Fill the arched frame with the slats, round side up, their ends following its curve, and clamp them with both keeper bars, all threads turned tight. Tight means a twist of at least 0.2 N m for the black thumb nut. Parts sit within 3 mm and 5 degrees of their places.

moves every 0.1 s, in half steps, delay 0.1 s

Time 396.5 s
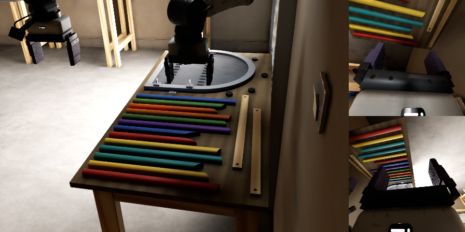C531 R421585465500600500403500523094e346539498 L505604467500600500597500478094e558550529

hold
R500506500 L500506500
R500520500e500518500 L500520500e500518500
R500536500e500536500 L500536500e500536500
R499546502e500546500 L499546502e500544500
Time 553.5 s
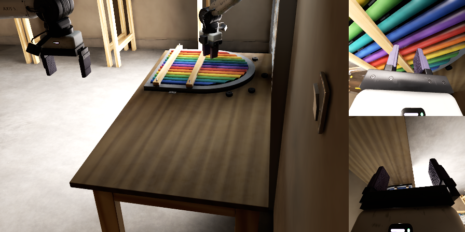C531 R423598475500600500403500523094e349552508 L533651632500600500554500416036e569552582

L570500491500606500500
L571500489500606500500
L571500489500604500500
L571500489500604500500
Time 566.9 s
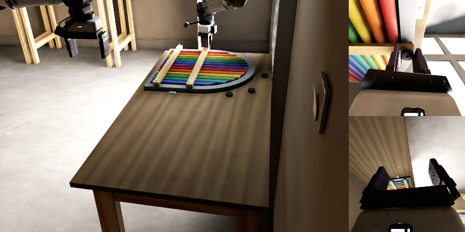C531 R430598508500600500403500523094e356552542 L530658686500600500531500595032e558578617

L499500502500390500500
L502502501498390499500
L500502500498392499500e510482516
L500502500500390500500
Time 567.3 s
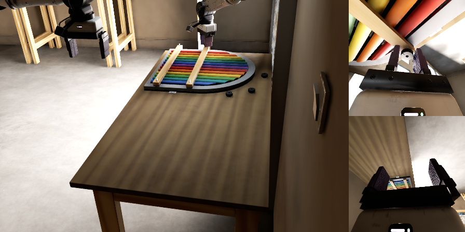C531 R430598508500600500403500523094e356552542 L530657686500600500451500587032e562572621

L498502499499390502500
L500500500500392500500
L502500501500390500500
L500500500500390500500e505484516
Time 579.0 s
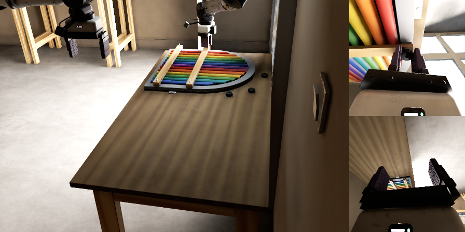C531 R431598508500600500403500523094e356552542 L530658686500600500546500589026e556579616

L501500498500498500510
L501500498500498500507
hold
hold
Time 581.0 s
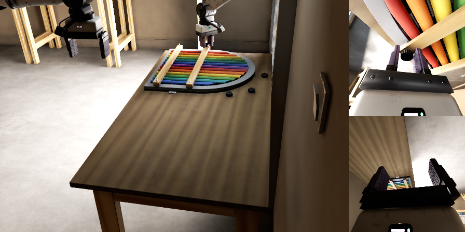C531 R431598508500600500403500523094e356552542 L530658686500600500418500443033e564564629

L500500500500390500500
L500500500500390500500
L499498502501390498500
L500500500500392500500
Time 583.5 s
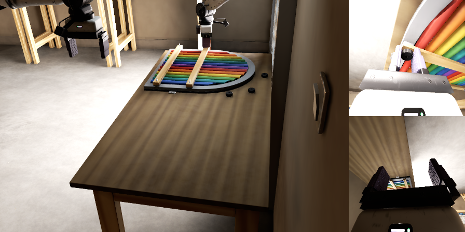C531 R430598508500600500403500523094e356552542 L530658686500600500488500401026e564564630

L503500499500610500500e494522479
L503500497500610500500
L501500496500610500500
L501500496500610500500
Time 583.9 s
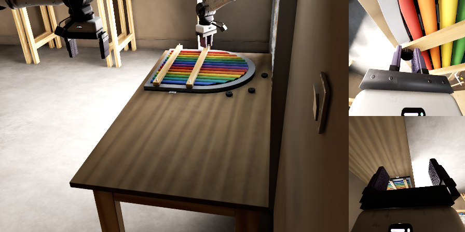C531 R430598508500600500403500523094e356552542 L530658687500600500418500443026e563568626

L501500496500610500500e490522478
L501500496499608502500
L499500496499608502500
L499500496500610500500
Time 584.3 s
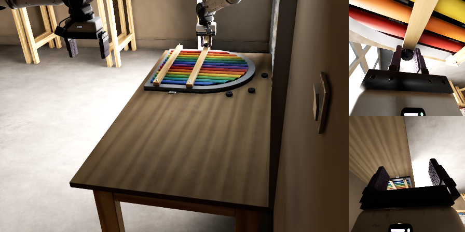C531 R430598508500600500403500523094e356552542 L530658687500600500402500522026e561573622

L499500496500610500500e482524477
L499500497499610502500
L499500497499610502500
L499500497500610500500e491514489
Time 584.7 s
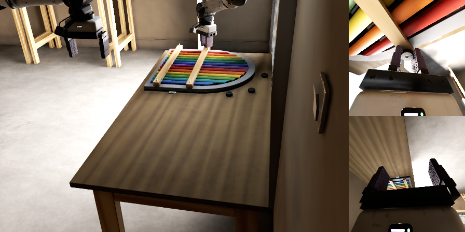C531 R430598508500600500403500523094e356552542 L530658686500600500451500587026e557578617

L499500497500610500500e499504496
L499500497500608500500e499502497
L498500499500580500500
L498500499500536500500
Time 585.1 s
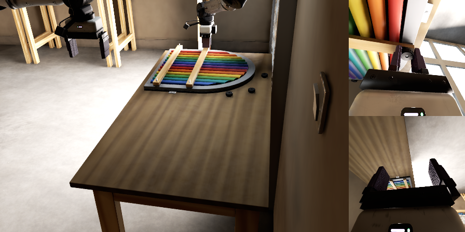C531 R431598508500600500403500523094e356552542 L530658686500600500532500595026e556580616

hold
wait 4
L496500499
hold
hold
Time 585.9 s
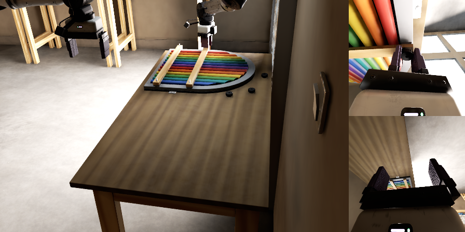C531 R431598508500600500403500523094e356552542 L530659686500600500546500589026e555580616

L496500499500500500510
L496500499500500500507
hold
hold
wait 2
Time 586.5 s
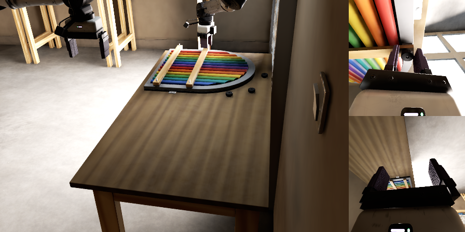C531 R430598508500600500403500523094e356552542 L530659686500600500546500589034e555580616

L502500501500490500500
L500500500500450500500
L500498500500412500500
L501498503502396501500
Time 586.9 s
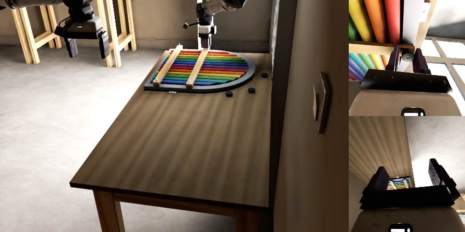C531 R430598508500600500403500523094e356552542 L530659686500600500522500598033e556579616

L502500501500392500500
L500500500500392500500
L500500500500392500500
L500500500500392500500e510482516
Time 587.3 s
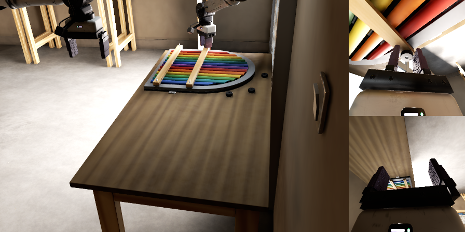C531 R430598508500600500403500523094e356552542 L530659686500600500444500583033e560574621

L500498500498392499500
L500500500498392499500
L500500500500392500500
L500500500500392500500
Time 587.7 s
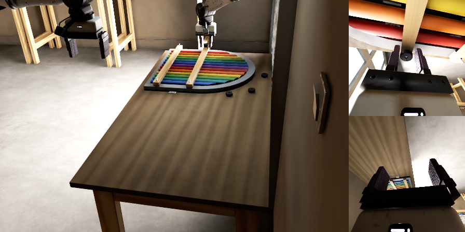C531 R430598508500600500403500523094e356552542 L530659686501600500401501515033e562569625

L500500500500392500500e506484514
L502500501500394500500
L501500498498394499500
L500498500498392499500
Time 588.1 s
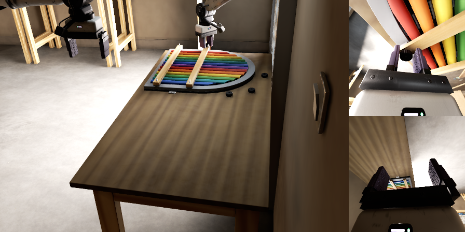C531 R430598508500600500403500523094e356552542 L530659686500600500422500438033e564565628

L499498502500392500500e505484516
L499500502499392502500
L501500498500392500500
L500498500500392500500
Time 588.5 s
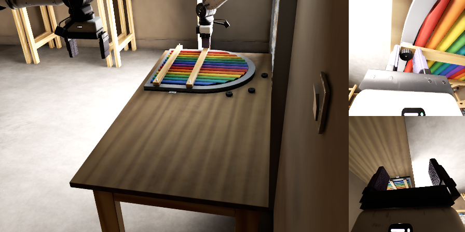C531 R430598508500600500403500523094e356552542 L530658686500600500492500400033e565561633

L500500500500392500500
L499500502500392500500e500488515
L500500500500392500500e499500502
L498500499500392500500e499500502
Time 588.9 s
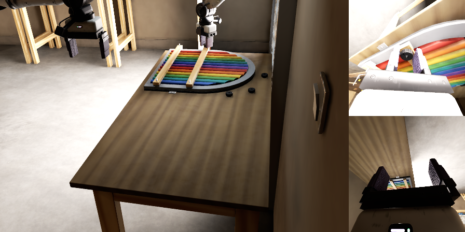C531 R431598508500600500403500523094e356552542 L530658686500600500568500427033e565557637

L500500500500402500484e501500498
L500500500500442500500
hold
L500500500
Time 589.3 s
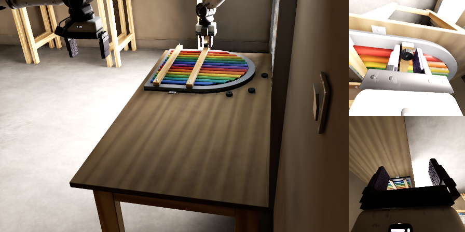C531 R430598508500600500403500523094e356552542 L530658686500600500597500475033e565557637

hold
hold
L499500502500510500500e500506494
L499500502500550500500e498514487
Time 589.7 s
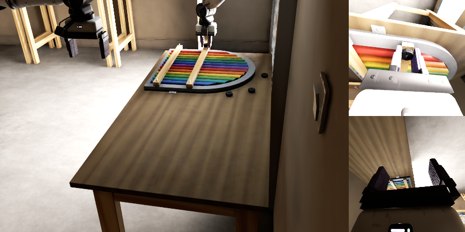C531 R431598508500600500403500523094e356552542 L530658686500600500596500474024e565557637

L499500502500588500490
L499500502500604500500
L500500500500608500500
L502500501500608500500e497520478
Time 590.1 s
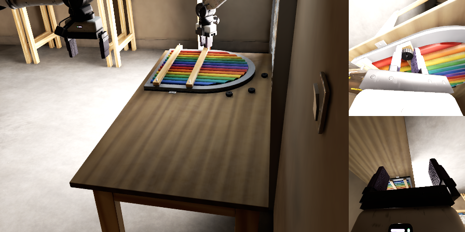C531 R430598508500600500403500523094e356552542 L530659686500600500561500421024e565560634

L502500501500606500500
L503500499500606500500
L503500499500608500500
L503500499500608500500e495520477
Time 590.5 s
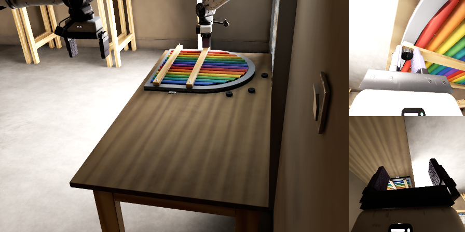C531 R430598508500600500403500523094e356552542 L530659686500600500484500401024e564564630

L503500497500606500500
L501500496500606500500
L501500496500608500500
L501500496500608500500e493522477
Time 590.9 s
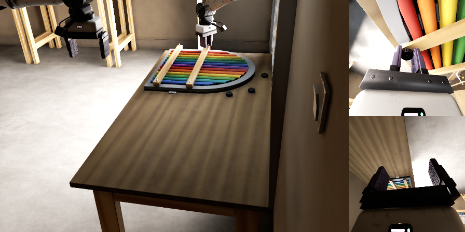C531 R430598509500600500403500523094e356552542 L530659687500600500417500444024e563569626

L500500494500606500500
L500500494500606500500
L500500494500608500500
L497500495500608500500e484524478
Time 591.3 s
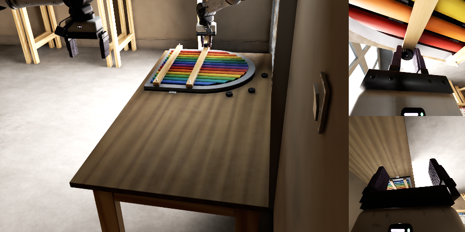C531 R431598509500600500403500523094e356552541 L530659687500600500402500522024e561573622

L497500495498606499500
L497500495498606499500
L495500494500606500500
L495500494500608500500e489514488
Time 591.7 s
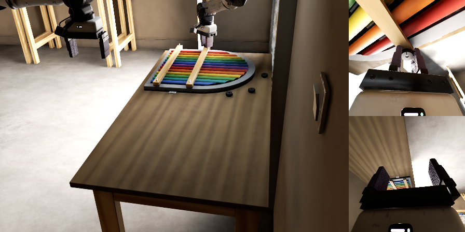C531 R431598508500600500403500523094e356552542 L531659687500600500449500586024e557578617

L495500496500606500500e495506496
L495500496499606502500e496504499
L494500498499598502500
L494500498500560500500
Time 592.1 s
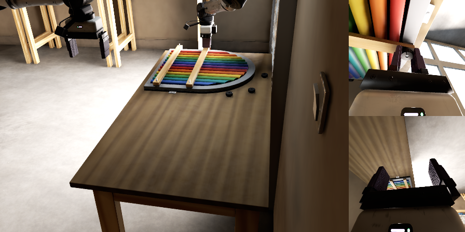C531 R431598508500600500403500523094e356552542 L531659686500600500526500596024e556580616

hold
hold
L496500499499502502510
L496500499499502502508
hold
